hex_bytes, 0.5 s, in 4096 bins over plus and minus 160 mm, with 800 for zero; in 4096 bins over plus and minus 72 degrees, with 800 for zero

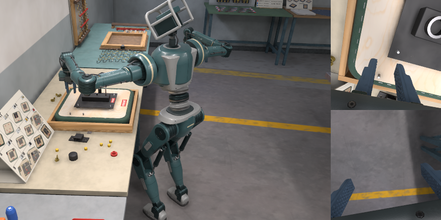R 196 845 2256, 0 100 0, -100 0 0, 110. L -519 849 1659, 0 100 0, 100 0 6, 30. Base. Camera 1030, 2 50 87, 100 -4 0

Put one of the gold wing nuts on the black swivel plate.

8008008008008008000006975408037F87F62C9BAA800800800
